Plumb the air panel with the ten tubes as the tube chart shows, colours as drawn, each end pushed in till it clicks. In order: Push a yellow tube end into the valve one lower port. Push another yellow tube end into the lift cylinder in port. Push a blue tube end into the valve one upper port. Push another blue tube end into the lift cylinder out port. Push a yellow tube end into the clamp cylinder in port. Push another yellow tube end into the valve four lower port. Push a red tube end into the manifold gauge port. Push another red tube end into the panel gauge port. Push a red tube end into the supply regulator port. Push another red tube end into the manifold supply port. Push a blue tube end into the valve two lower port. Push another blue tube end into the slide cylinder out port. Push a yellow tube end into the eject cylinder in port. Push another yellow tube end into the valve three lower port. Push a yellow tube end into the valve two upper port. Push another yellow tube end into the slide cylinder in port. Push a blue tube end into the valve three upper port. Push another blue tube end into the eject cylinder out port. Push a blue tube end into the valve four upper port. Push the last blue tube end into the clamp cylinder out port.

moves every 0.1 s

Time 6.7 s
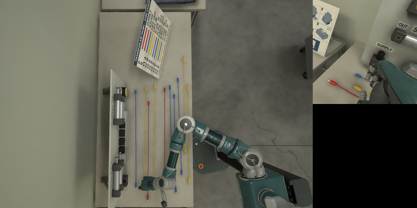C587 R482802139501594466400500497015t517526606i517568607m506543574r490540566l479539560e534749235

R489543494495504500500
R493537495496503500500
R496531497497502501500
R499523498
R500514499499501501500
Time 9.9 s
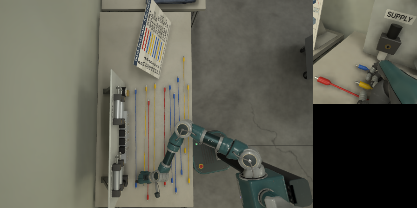C587 R474829137499591459400500503015t517526606i517568607m506543574r490540566l479539559e535765229

R501505499
R501505499
R502506499
R501499499
Rt500500501
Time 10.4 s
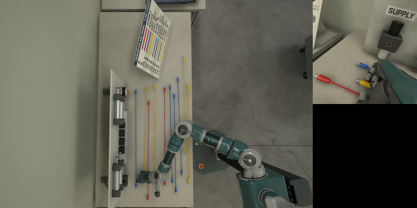C587 R474831137499591459400500503015t517526606i517568607m506543574r490540566l479539559e535766228

hold
hold
hold
hold
Rt500503500i500498500
R502500500t500505500i500496500
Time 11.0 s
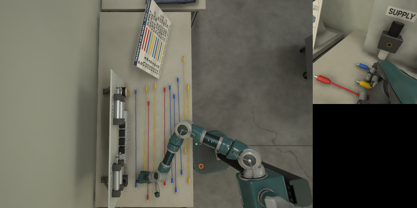C587 R474831137499591459400500503013t517527606i517567607m506543574r490540566l479539559e535766228

Ri500495500
R501501500t500503500i500495500
Ri501495500m500500501
Rt500501500i501495500
Rt500502500i501495500
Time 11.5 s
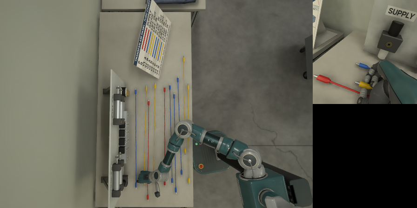C587 R474831137499591459400500503005t518531606i519560608m506543574r490540566l479539559e535766228

Rt499503500i500495500
Rt499504500i500495500
Ri500495500
R501500499t500504499i501496498m500500499r500501500
Rt501513494i503488492m500500497r500501498l500500498
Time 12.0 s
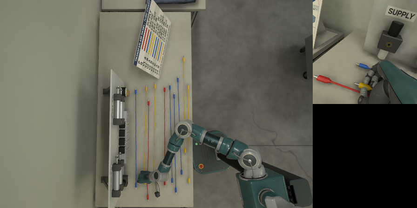C587 R474831137499591459400500503001t518533606i519556608m506543574r490540566l479539559e535766228

Rt503521487i505481485r500500497l501500497
Rt503523485i505479484m500500497r500500497
Rt502523485m500500497r500500497l501501497
R501500499t501519489i504482488m500500497r500500497
R501501499m500500497r500500497l500500498
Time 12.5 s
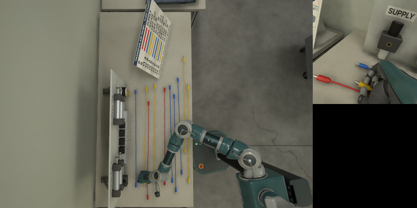C587 R474831137499591459400500503000t519534606i519556608m506543569r490540561l479540555e535766228

Rt502521487i505480486m500500497r500500497l500500498
Rt502523485i505478484m500500497l500500498
Rm500500497r500501497l500501498
Ri505478483m500500497l500501498
R501502499m500501498
hold
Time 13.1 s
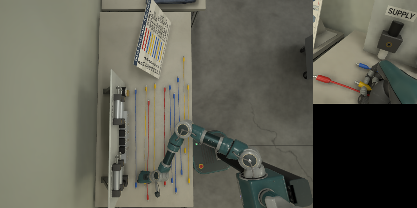C587 R474831137499591459400500503000t519534607i519556609m506544564r490541557l478541552e535766228

Rm500501499r499501499l500501499
hold
hold
Rr500501500l502497503
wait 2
Rl501499502
hold
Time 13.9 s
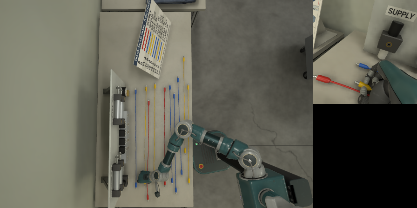C587 R474831137499591459400500503001t519534607i519556609m506545563r490542557l479538554e535766228

hold
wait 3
R501496499
R502490499
R505480497500501500500
R511474495499503499500
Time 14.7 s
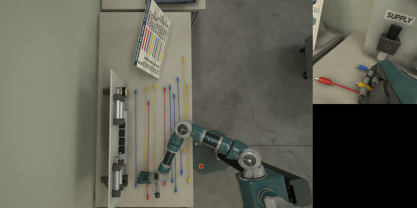C587 R475827137499591459400500504001t519535607i519556609m506545563r490542557l479538554e535764229

R521471491499507497500
R530470488499510496500
R535470484499512496500
R536470484500512495500
R537470484500512495500
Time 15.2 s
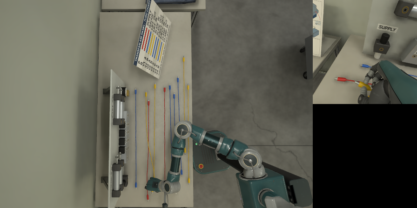C587 R490811131497591458403507522001t519535607i519556609m506545563r490542557l479538554e533761227

R537471483499513495500
R537471483499513494500
R537471485499513494500
R536472488499514494500e489487475
R533474493499516493500e489479475
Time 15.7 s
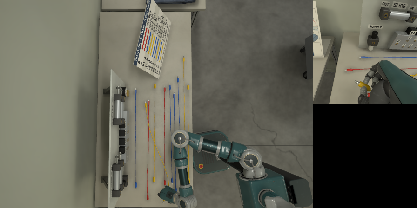C587 R509796124495590456412517544001t519535607i519556609m506545563r490542557l479538554e528757215

R526479500499517493500e491476484
R518486507499517494500e495481492
R509494516497517494500e499485507
R501500524495517495500e502485522
R492507532494516496500e507485532
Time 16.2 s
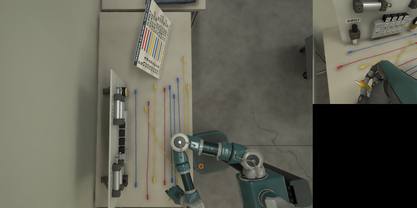C587 R516790130491588453432529568001t519535607i519556609m506545563r490542557l479538554e526747214

R485512536495516497500e510491537
R481515537495514497500e514502538
R480517537496513497500
R478517538496513497500
R478517538496513498500
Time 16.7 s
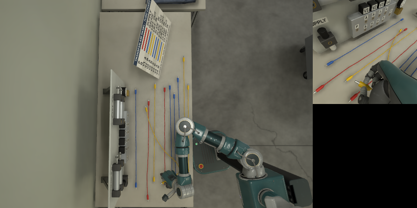C587 R505798150483584449455539580001t519535607i519556609m506545563r490542557l479538554e533748234

R478517538496512498500
R479517538496512498500e521510528
R479518538496513498500
R479518537496513498500
R478517537496513498500
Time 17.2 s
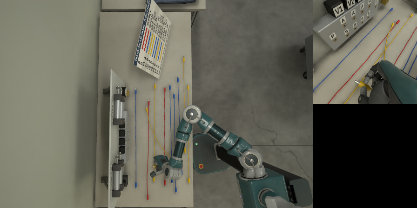C587 R492807171474581447476547585001t519535607i519556609m506545563r490542557l479538554e543752248

R478517537496513498500
R478517537495513498500
R477517536495512498500
R476514531496511498500
R474511524498509498500
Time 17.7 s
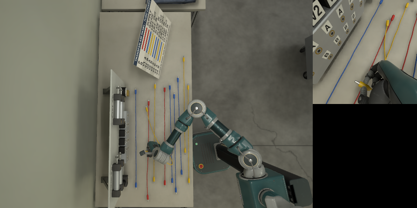C587 R479816190465578447498555583001t519535607i519556609m506545563r490542557l479538554e549754255

R473506514499505499500
R474503507
R480500503
R488499501
R495499500
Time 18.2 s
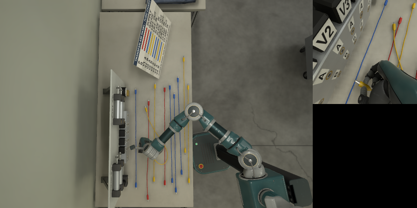C587 R466819195464578448502556583000t518535607i519556609m506545563r490542557l479538554e546755250

hold
hold
hold
R497499500
R492498500500498500500
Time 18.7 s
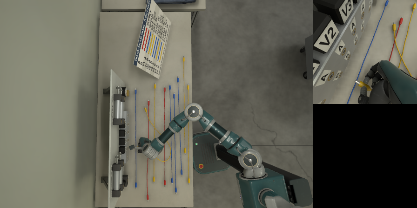C587 R465819195464578448502556583000t518535607i519556609m506545563r490542557l479538554e545755250

R487497500500496499500
R485497501500495498500
R487498500500496499500
R490499500500497500500
R494499500
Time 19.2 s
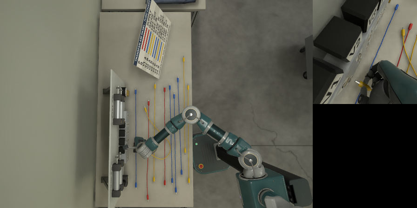C587 R458818195469578445497556582000t518535607i519556609m506545563r490542557l479538554e542755246

R496498500
R497498499
R498499499
R498499500
R497499500
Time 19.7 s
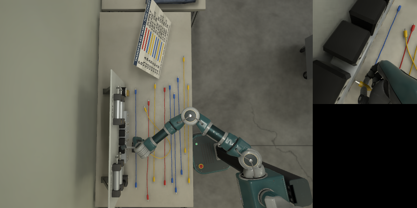C587 R456818196469578445497556582000t518535607i519556609m506545563r490542557l479538554e541755245

R497499499
R495499499500500500500
hold
hold
hold
